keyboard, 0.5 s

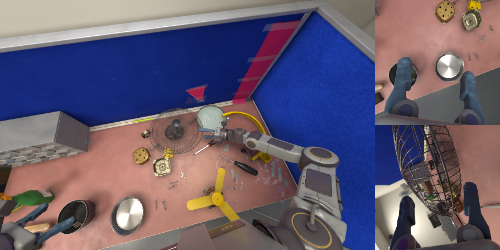R 88 651 242, -92 35 19, 32 93 -15, 72. L -351 408 -81, 11 91 41, 93 5 -37, 72. Base. Head -17 66. Camera 751, 0 91 41, 100 0 0

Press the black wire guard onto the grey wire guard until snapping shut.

R> d12 r6 s2 i1 e1 j1
